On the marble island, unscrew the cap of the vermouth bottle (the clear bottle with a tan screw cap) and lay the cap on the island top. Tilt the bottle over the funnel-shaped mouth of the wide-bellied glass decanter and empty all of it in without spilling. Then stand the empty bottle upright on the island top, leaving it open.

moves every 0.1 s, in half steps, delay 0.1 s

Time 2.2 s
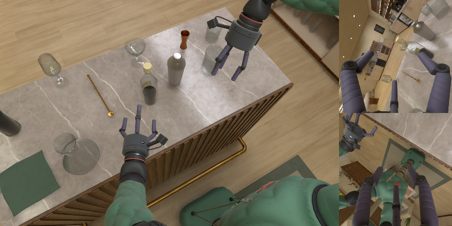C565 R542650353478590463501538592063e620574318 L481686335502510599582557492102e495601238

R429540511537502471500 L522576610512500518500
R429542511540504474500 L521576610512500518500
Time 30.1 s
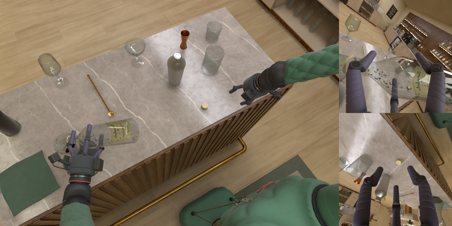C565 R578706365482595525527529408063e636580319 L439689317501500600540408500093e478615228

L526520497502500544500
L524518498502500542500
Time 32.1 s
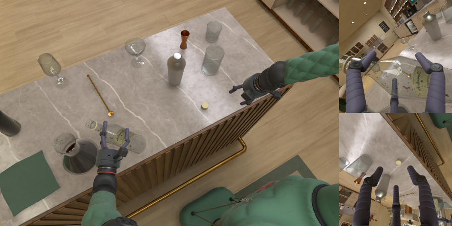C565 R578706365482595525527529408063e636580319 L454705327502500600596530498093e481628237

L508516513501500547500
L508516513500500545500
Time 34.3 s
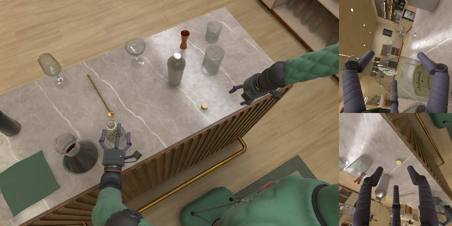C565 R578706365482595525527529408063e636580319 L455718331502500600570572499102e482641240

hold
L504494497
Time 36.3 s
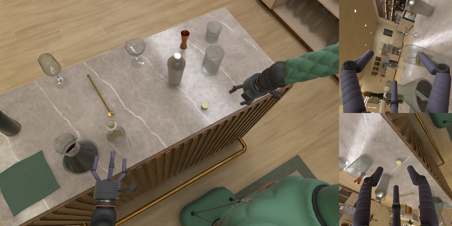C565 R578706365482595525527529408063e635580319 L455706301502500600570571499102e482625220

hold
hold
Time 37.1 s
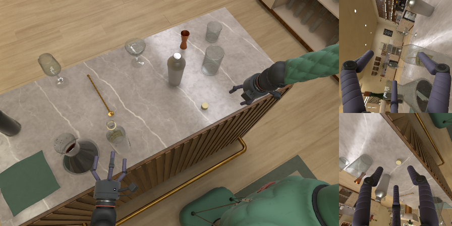C565 R578706365482595525527529408063e635580319 L455706301502500600570571499102e482625220

hold
hold
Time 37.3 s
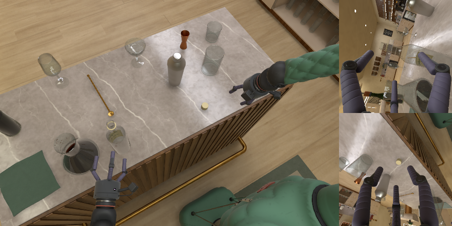C565 R578706365482595525527529408063e635580319 L455706301502500600570571499102e482625220

done
